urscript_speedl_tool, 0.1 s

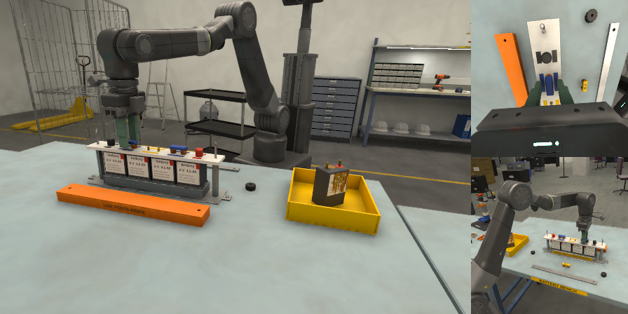R -267 198 658, 0 100 0, 25 0 97, 32. Base. Camera 321, 1 33 94, 100 -3 0

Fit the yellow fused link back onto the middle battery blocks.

speedl(in_tool([-0.024, 0.038, -0.092, 0.00, 0.00, 0.00]), a=5)
rq_move(182)
set_base([0.000, 0.000, 0.00])
